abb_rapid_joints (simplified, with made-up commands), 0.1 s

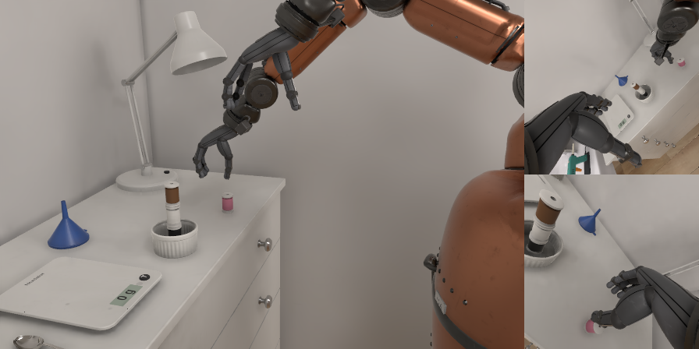R joints -5 56 -15 79 -31 9 23, 657 -187 911, -1 -1 -100, 100 0 -1, 44, tips 13 11 105, 18 68 106, 3 67 106, -11 68 102. L joints -31 19 -5 115 -62 33 69, 475 38 1109, 0 0 -100, -100 0 0, 81, tips 13 10 103, 18 -89 104, 3 -89 105, -11 -90 102. Torso joints 146. Camera 264 737 1230, 28 -91 -31, -96 -29 -1
T_ROB_R: MoveAbsJ [-5.1,55.8,-14.8,79.1,-30.8,9.3,22.9], v10, fine, tool0;
T_ROB_R: g_MoveTo 43.7;
T_ROB_R: Set_thumb [12.7,11.3,104.8];
T_ROB_R: Set_index [18.0,67.9,105.6];
T_ROB_R: Set_middle [3.1,67.3,105.5];
T_ROB_R: Set_ring [-10.6,68.3,102.4];
T_ROB_L: MoveAbsJ [-31.3,19.4,-5.5,114.6,-61.7,33.3,69.4], v10, fine, tool0;
T_ROB_L: g_MoveTo 80.6;
T_ROB_L: Set_thumb [12.6,10.3,103.3];
T_ROB_L: Set_index [17.8,-89.0,104.3];
T_ROB_L: Set_middle [3.4,-89.5,105.3];
T_ROB_L: Set_ring [-10.6,-90.1,102.1];
Set_torso [146.4];

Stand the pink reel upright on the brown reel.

T_ROB_R: MoveAbsJ [1.8,56.5,-11.7,79.0,-32.0,6.7,18.9], v300, fine, tool0;
T_ROB_R: g_MoveTo 43.8;
T_ROB_R: Set_thumb [12.8,11.0,104.8];
T_ROB_R: Set_index [17.9,68.1,105.6];
T_ROB_R: Set_middle [3.2,67.3,105.5];
T_ROB_R: Set_ring [-10.6,68.5,102.4];
